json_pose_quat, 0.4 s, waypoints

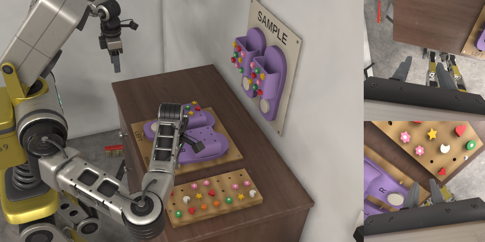R 372 -227 50, 1 0 -100, -63 -78 0, 25. L 333 252 140, 0 0 -100, -6 -100 0, 56. Base. Camera 100 -985 920, 28 71 -65, 93 -37 0
{"right": {"position": [0.372, -0.227, 0.050], "rotation": [0.000, 0.943, -0.333, 0.004], "gripper": 0.025}, "left": {"position": [0.333, 0.252, 0.140], "rotation": [0.002, 1.000, -0.029, -0.001], "gripper": 0.056}, "base": [0.000, 0.000, 0.000]}

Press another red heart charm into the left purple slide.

{"right": {"position": [0.348, -0.267, 0.041], "rotation": [0.003, 0.943, -0.334, 0.001]}, "left": {"rotation": [0.001, 1.000, -0.030, 0.001]}}
